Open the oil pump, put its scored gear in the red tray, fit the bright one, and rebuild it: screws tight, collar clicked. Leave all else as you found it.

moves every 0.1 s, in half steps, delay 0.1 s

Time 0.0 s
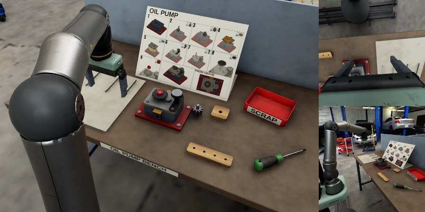C545 R455633408500600500410500543110e457563319

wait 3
R500502500e501490502
Re499482503
Re499478503
Re500478504
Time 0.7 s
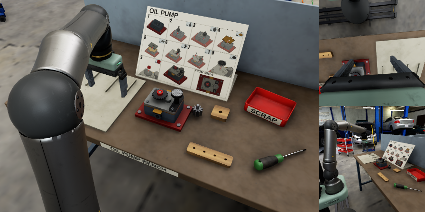C545 R455633408500600500410500543110e457561319

Re500474504
Re500470506
Re500468506
Re499466509
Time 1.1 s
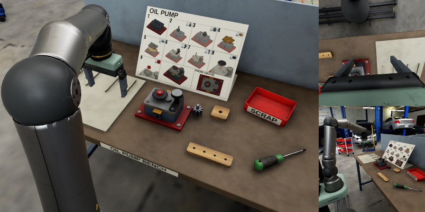C545 R455633408500600500410500543110e457556320

Re499464509
Re500462511
Re500462511
Re498462512
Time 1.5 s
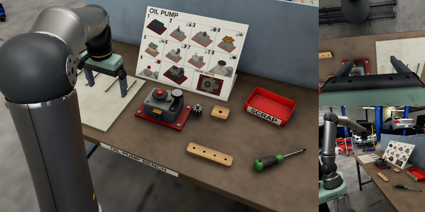C545 R455633408500600500410500543110e457548322

Re499464513
Re499464513
Re499464513
Re500464515
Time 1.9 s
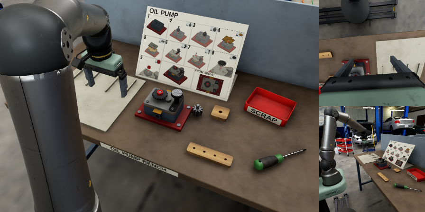C545 R455633408500600500410500543110e456540325

Re500464517
Re498464518
Re498466516
Re500472515
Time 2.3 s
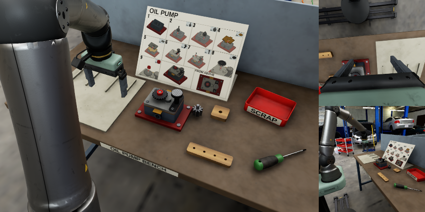C545 R455633408500600500410500543110e456532329

R500498500e501476513
Re499482509
Re498486507
Re498488507
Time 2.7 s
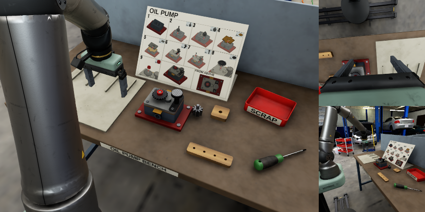C545 R455633408500600500410500543110e456526332

hold
hold
hold
hold
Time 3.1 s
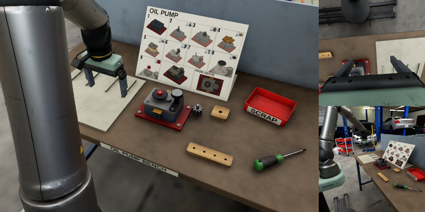C545 R455633408500600500410500543110e456525333

R506498504500506500500
R514500507500514500500
R525504514500526500500
R533506519500538500500
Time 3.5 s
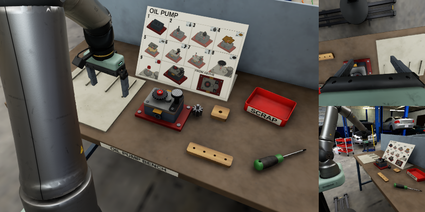C545 R457633409500600500413500550110e456525333

R542508524500548500500
R547508527500552500500
R550508528500554500500
R550508528500554500460
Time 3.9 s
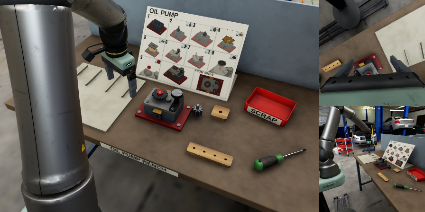C545 R467635415500600500437500578110e457528338

R550510528500554500460
R550512528502552499460
R550512528502552499470
R548514528500554500500
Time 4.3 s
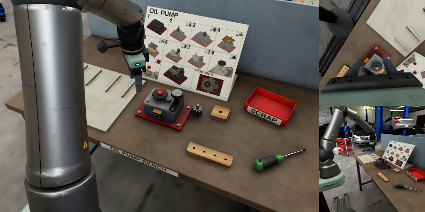C545 R478637421500600500473500596050e458531345

R548516528500554500500
R547520527500554500500
R549522526502552499500
R546526525502548499500
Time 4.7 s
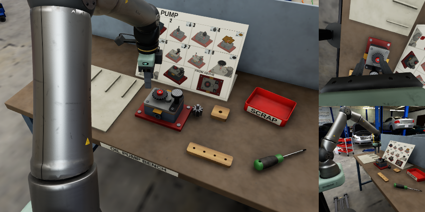C545 R489641427500600500515500599044e460537353

R536528520500540500500
R526526516500528500500
R514522509500516500500
R508518503502508499500
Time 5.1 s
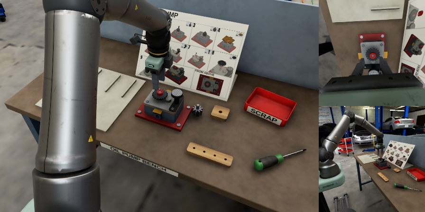C545 R496647431500600500541500591044e462544360

R503514501502504499500
R500510500
hold
hold
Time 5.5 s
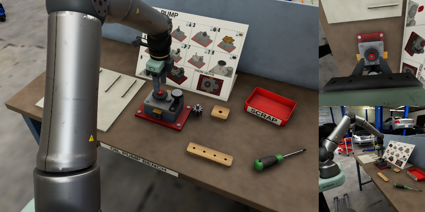C545 R496650431500600501543500590044e462544361

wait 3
R500508500
R500518500
R500526500498500501500
R499526498
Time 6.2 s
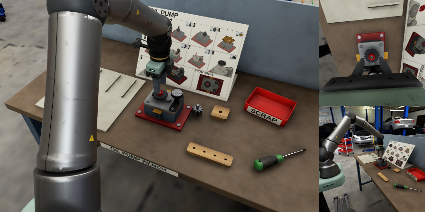C545 R496652431500600501543500590044e462545362

R500522500
R500516500
R500512500
R500508500
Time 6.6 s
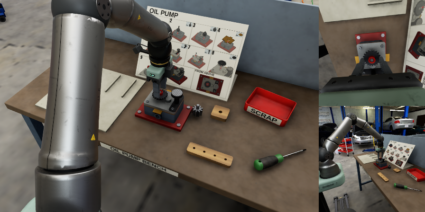C545 R496656431500600500543500590044e463547364

hold
hold
R500500500500500500460
R500500500500500500460
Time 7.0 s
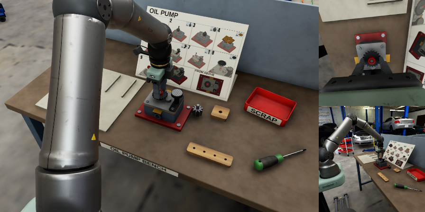C545 R496657431500600500543500590044e463548364

R500500500500500500468
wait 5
R500494500
R500486500
R500476500
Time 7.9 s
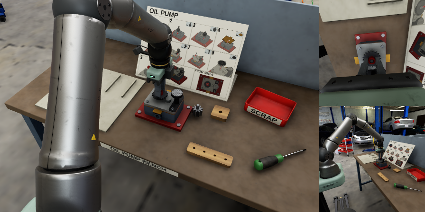C545 R496657431500600500543500590021e463548364

R493470498
R470466495
R444462488
R418472483
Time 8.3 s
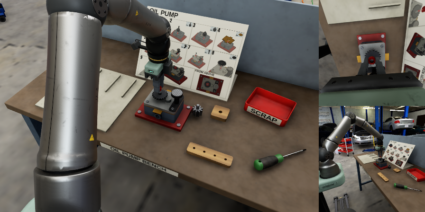C545 R494651431499600500543500590021e461544361

R404488480
R399500478
R399506478
R401514479
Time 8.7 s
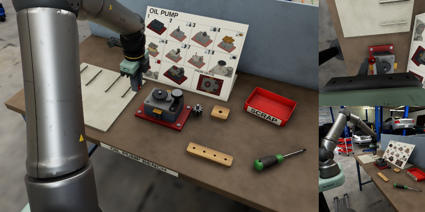C545 R474647426500600500543500590021e452539355

R402524481
R407538481
R415554482
R431572484
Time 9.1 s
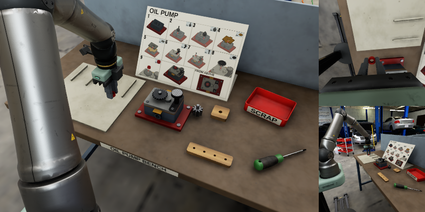C545 R452653422500600500543500590021e442538352

R451582489
R472578494
R487566499
R497550499
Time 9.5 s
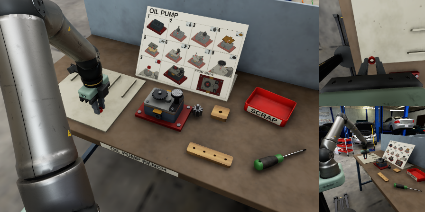C545 R441669420500600499543501590021e436545358

R500534500
R500520500
R500514500
R500508500
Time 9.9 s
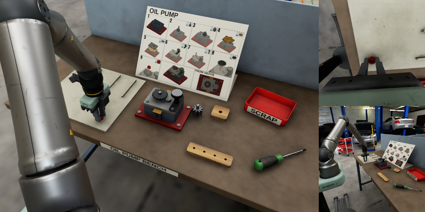C545 R440678420500600500543500590021e435549362

R502504499
hold
R500502500
hold
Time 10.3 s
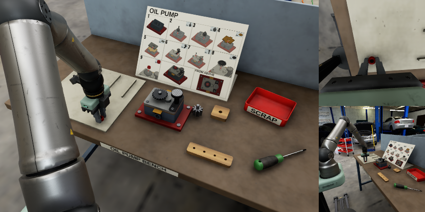C545 R441679420500600500543500590021e435550363

hold
R500500500500500500515
hold
hold
hold
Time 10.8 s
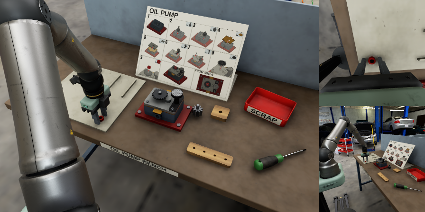C545 R441679420500600500543500590036e435550363

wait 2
R500494500
R500486500
R500476500
R500464500500500500540
R507440502
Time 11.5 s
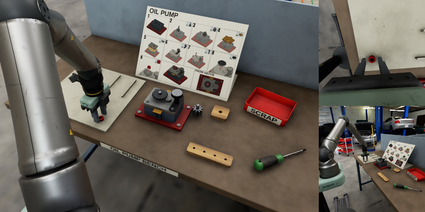C545 R440676420500600500543500590036e435548362

R514418503
R533412506
R552418512
R571432517
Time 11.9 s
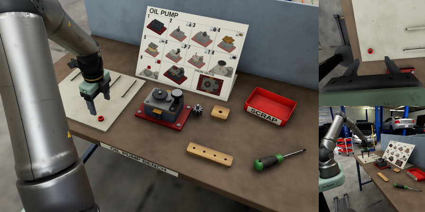C545 R444660420500600500543500590076e438540354

R585448518
R592464520
R596476520
R599486521
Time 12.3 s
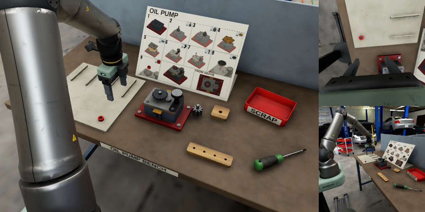C545 R462648424499600500543500590076e446537352

R601494522
R601502522
R596510520
R577532515
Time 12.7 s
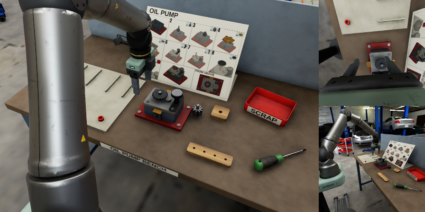C545 R484646429499600500543501590076e456540357

R551550510
R524552506
R508542503
R500530500
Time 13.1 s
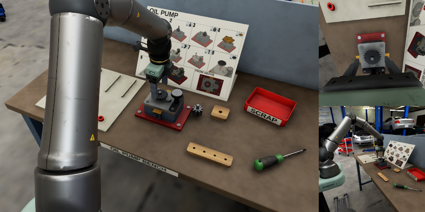C545 R496655431499600500543501590076e463547363

R500522500
R500514500
R500508500
R500504500
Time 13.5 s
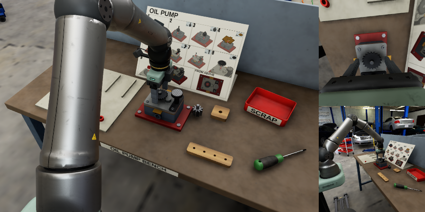C545 R496660431500600500543500590076e463549366

hold
hold
hold
hold
R500500500500500500460
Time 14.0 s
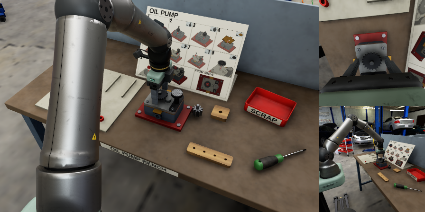C545 R496661431500600500543500590076e463549366

R500500500500500500460
R500500500500500500460
R500500500500500500490
R500500500500500500490
R500500500500500500490
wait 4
R500494500
R500486500
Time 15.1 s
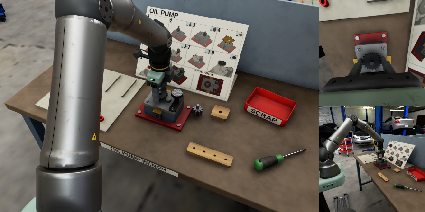C545 R496661431500600500543500590055e463549366

R500478500
R500474500
R500462500
R494452500
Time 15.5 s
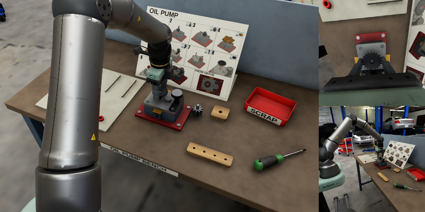C545 R496657431500600500543500590055e463547364

R463448504
R428454509
R406472511
R399492512
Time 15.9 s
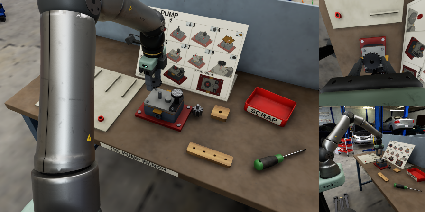C545 R488646432500600500543500590055e458543360

R395508511
R395518511
R401534511
R411552509
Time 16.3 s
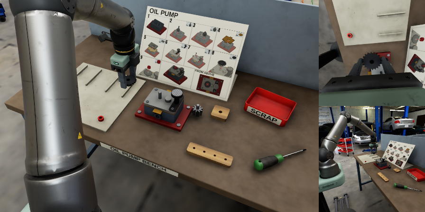C545 R463648435500600500543500590055e445544360

R428572507
R446584506
R471582503
R487572501
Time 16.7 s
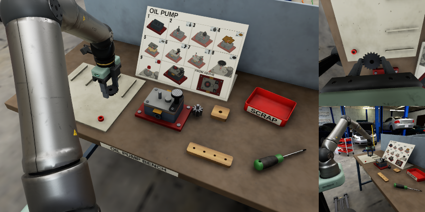C545 R449662437500600500543500590055e440550364

R498552501
R501536502
R500522500
R500514500
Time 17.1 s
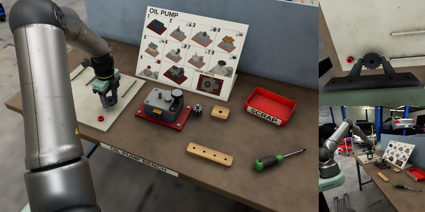C545 R448675437500600500543500590055e439556370

R499508498
R500504500
R500502500
hold
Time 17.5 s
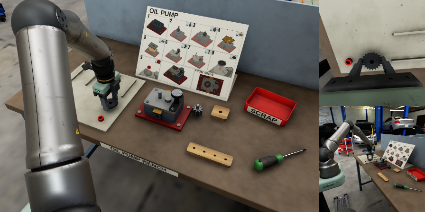C545 R448677437500600500543500590055e439558370

hold
R500500500500500500514
hold
hold
hold
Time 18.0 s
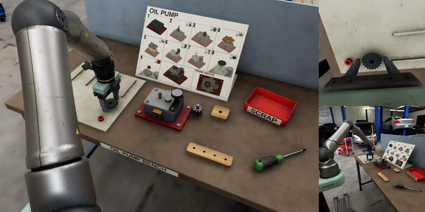C545 R448677437500600500543500590069e439558370

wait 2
R500490500
R500474500
R499450498
R502430499500502500500
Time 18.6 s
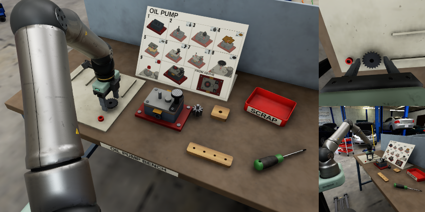C545 R448675437500600500543500590069e439556369

R507410497499504498500
R514398497499506498481
R523396493500508500500
R538402487500512500500
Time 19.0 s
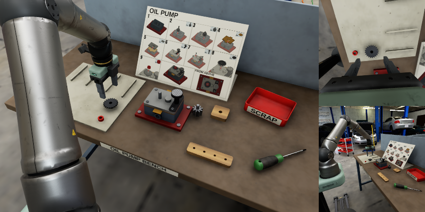C545 R449656436500600500545500589060e440547362

R559418481498520501500
R577436476498528501500
R592462472500534500500
R599484467500536500500
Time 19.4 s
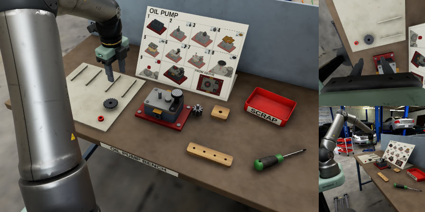C545 R462637432500600500558500581050e445538353

R603498466500536500500
R604502463500538500500
R601502462504540499500
R600502460507542497500
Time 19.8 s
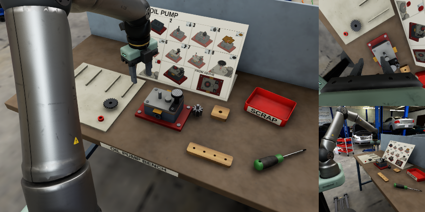C545 R484635425499600500579500562050e452535350

R597502457511544496500
R595504456515544494500
R589504454517544493500
R583504454519544493500
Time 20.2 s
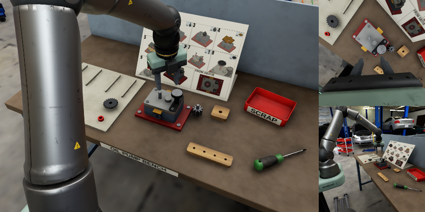C545 R505636415504600508594494533050e458532347

R577504455520544492500
R573504456522542491500
R570506455522542489500
R570506453523542489500
